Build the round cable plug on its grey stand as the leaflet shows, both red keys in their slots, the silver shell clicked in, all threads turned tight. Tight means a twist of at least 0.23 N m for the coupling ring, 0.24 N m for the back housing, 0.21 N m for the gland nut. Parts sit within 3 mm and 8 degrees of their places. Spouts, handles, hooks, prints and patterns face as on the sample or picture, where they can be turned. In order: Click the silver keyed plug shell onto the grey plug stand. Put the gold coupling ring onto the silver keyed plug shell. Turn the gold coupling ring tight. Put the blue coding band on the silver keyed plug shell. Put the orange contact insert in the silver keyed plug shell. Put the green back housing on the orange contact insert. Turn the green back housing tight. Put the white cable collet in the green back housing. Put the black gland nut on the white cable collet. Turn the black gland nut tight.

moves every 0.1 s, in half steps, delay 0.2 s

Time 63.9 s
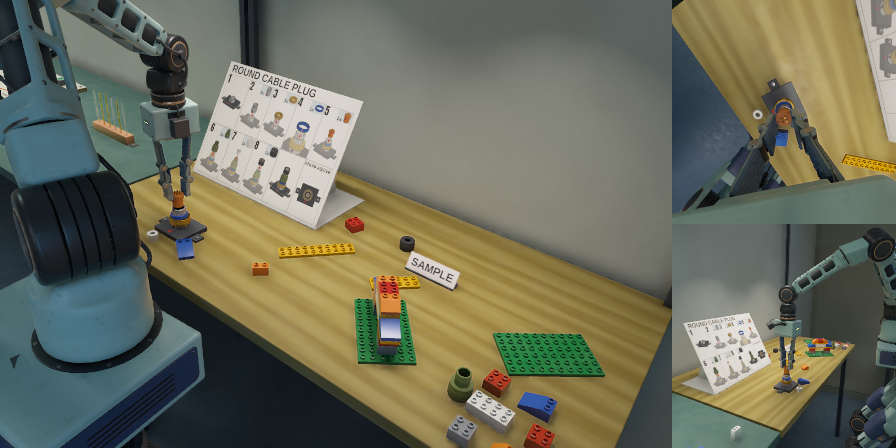C531 R423642510500600500579500561026e397528440

R500514500
R500516500
R500502502500500500500
hold
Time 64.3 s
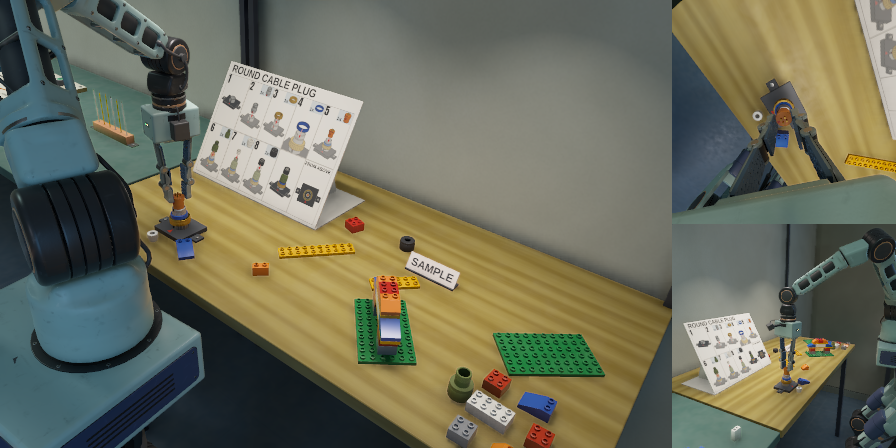C531 R423643509500600500579500561026e397528440

hold
hold
hold
hold
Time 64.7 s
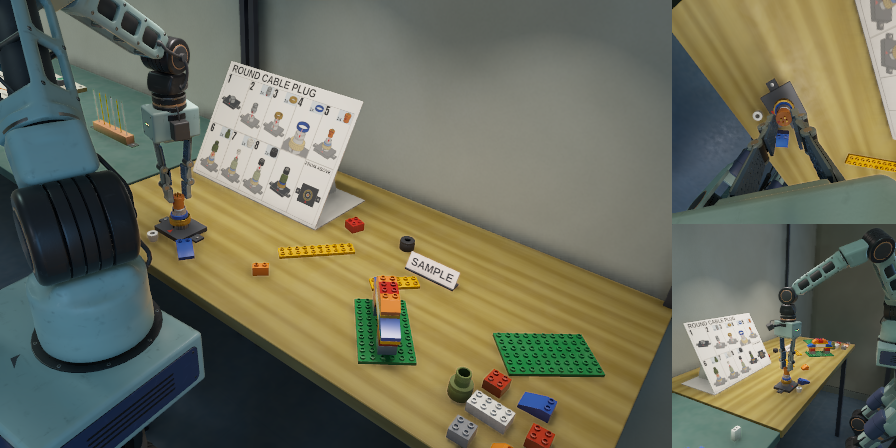C531 R423643510500600500579500561026e397528440

hold
R500504502
R500506500
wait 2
R500502502
R500498502
R500496502
hold
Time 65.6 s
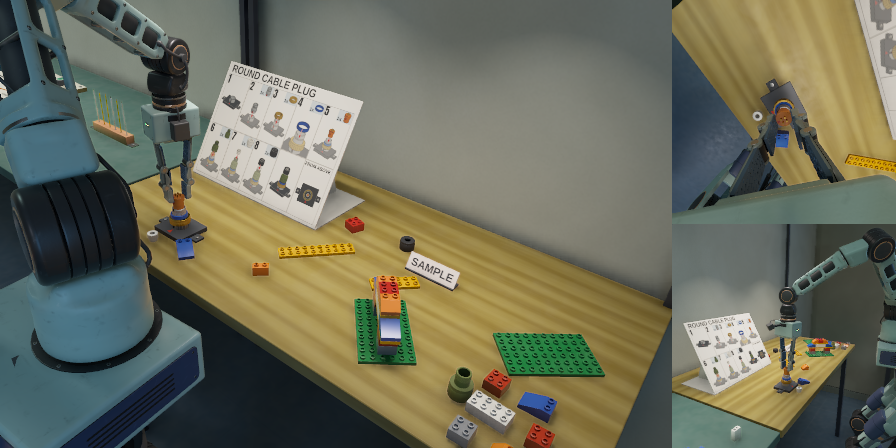C531 R423643510500600500579500561026e397528440

hold
hold
R500502498
R502506498
R502510500
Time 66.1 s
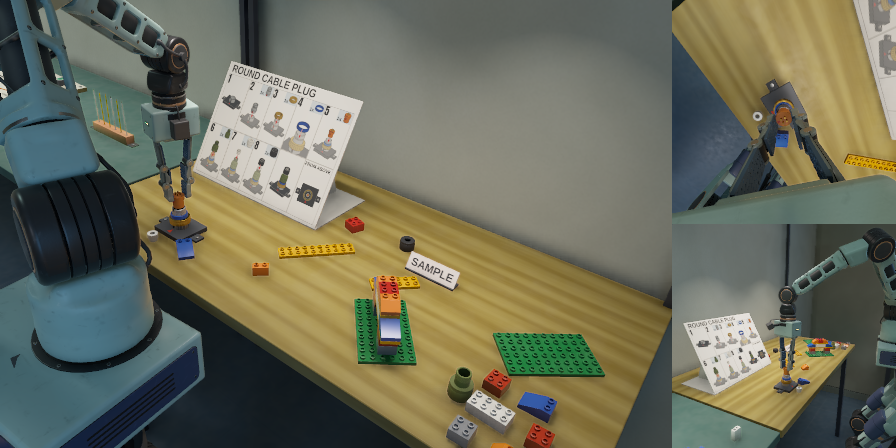C531 R423643510500600500579500561026e397528439

R502512500
R502516502
R502520502
R500502502
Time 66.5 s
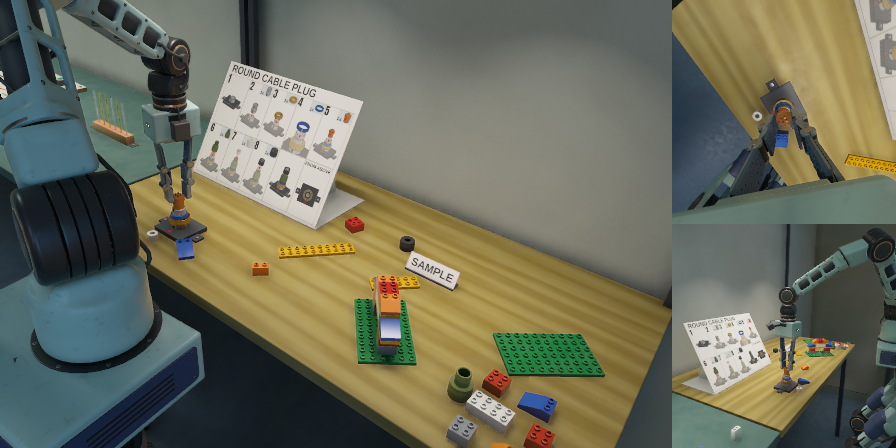C531 R423643509499600501579500561026e397528440

hold
hold
hold
hold
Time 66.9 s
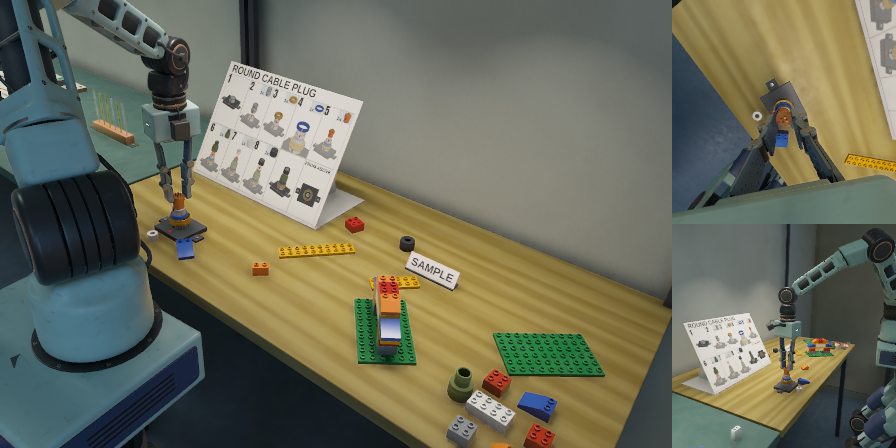C531 R423643510500600500579500561026e397528440

hold
R502506500
R502508500
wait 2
R502504502
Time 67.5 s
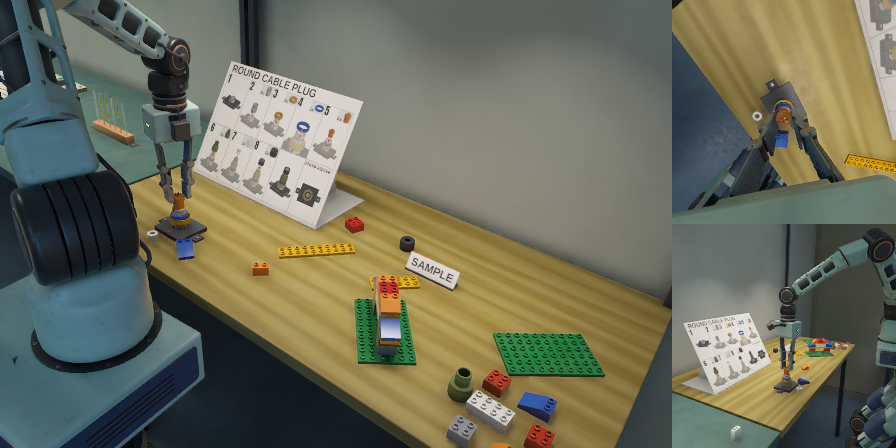C531 R423643510500600500579500561026e397527440

R502500500
R502498500
hold
hold
hold
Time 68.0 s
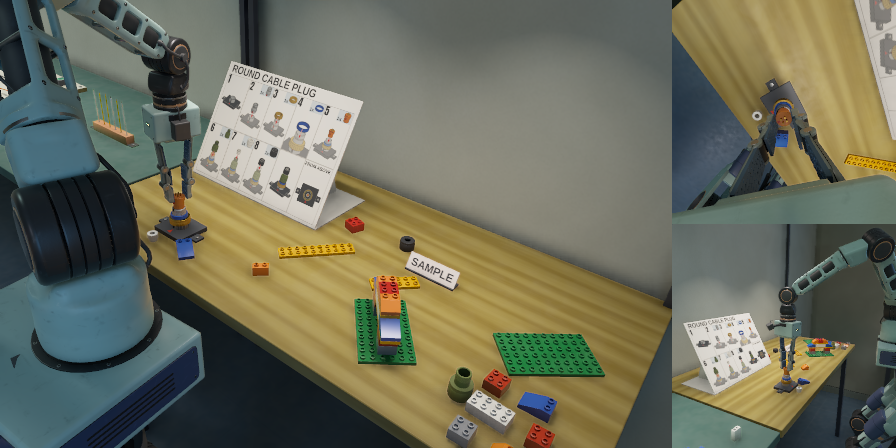C531 R424643510500600500579500561026e398527440

R500502500
R502506500
R502510498
R502514498
R502520500
R500502502500500500500
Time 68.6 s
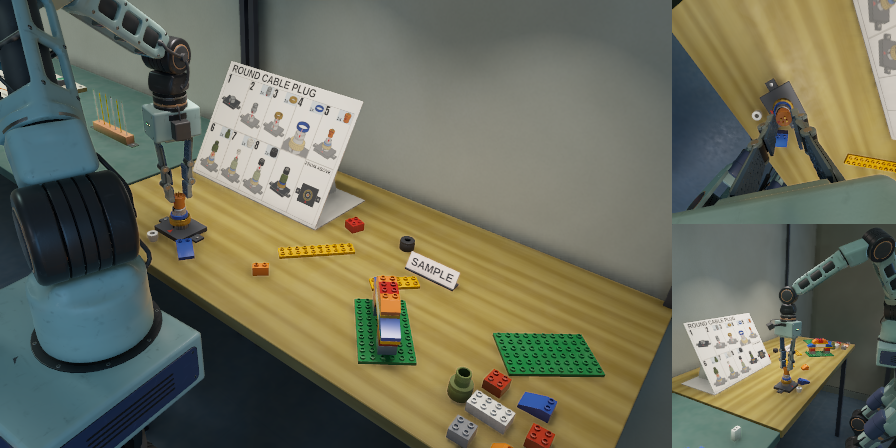C531 R424643510500600501579500561026e398527440

R502502500
hold
hold
hold
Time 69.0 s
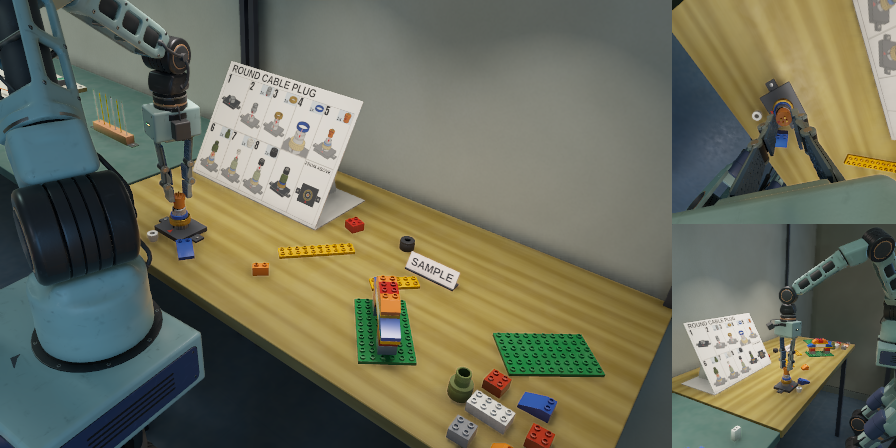C531 R424643510499600501579500561026e398527439

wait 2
R502502498498500498500
R500502498
R500502498
R500504498
R500506498
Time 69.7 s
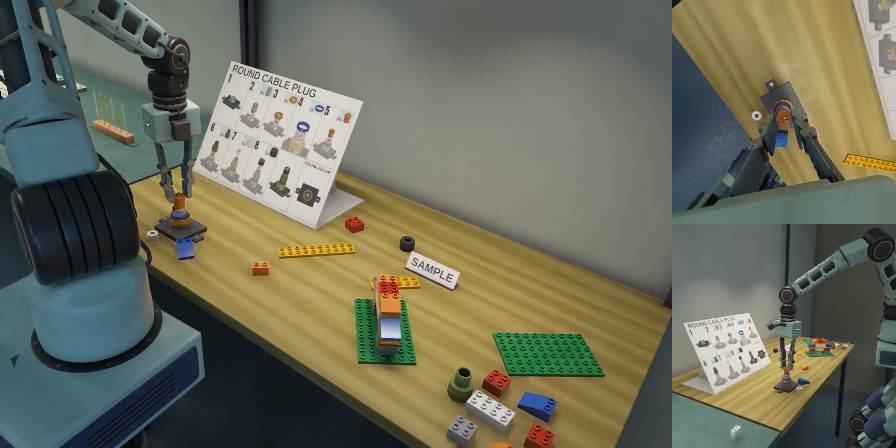C531 R423643509500600500579500561026e397527439

R500512498
R500516498
R500520498
R500502502500500500500
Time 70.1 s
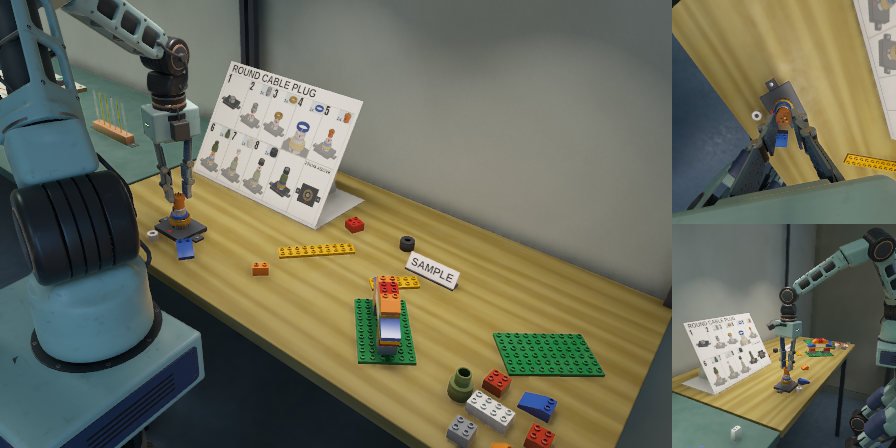C531 R423643509500600501579499561026e397527439

R502494502
R502490500500500500500
hold
hold
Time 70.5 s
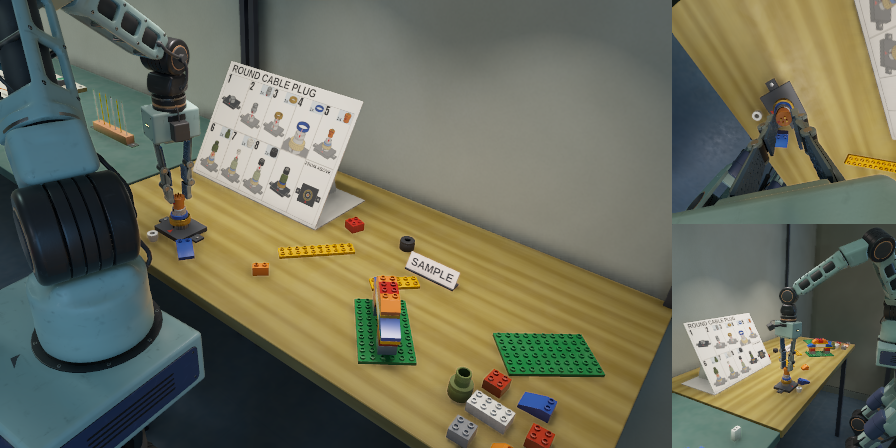C531 R423643509500600501579500561026e398527439

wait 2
R500502498
R498502498
R498502498498496500500
R498504498498490500500
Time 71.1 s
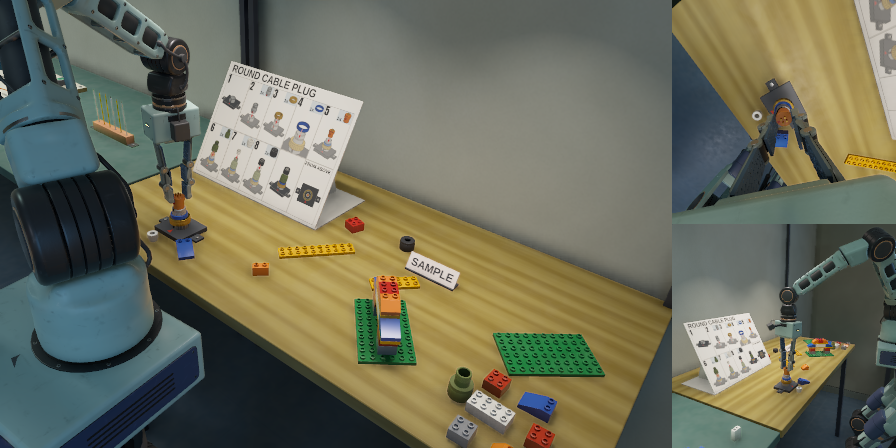C531 R423643509500600501579499561026e397527439

R498506498500486500500
R500506498500486500500
R500504498498496500500
R500506498498510500500
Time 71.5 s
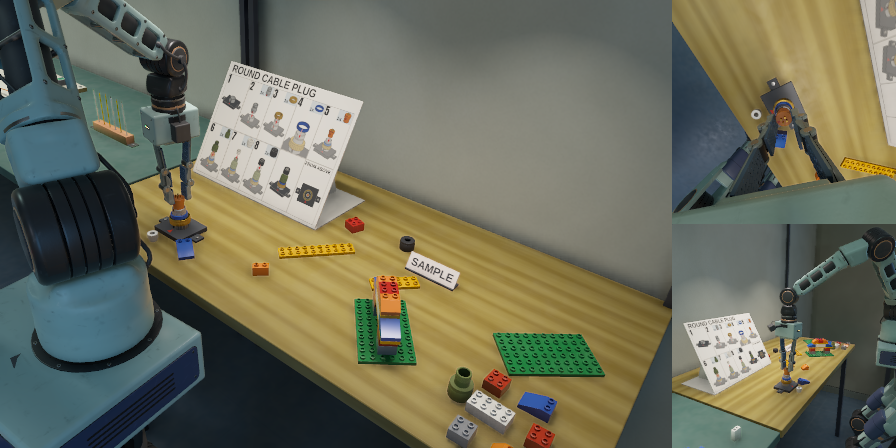C531 R423644509500600501574499568026e398527439

R500508498498514500500
R500508498498512500500
R498510498
R498512498500504500500
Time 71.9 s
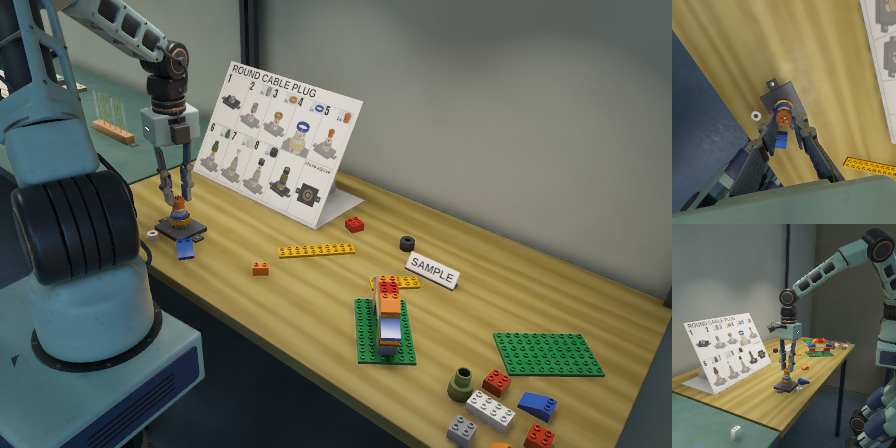C531 R423645509500600500578500562026e397528440

R500510498
R500512498
hold
hold
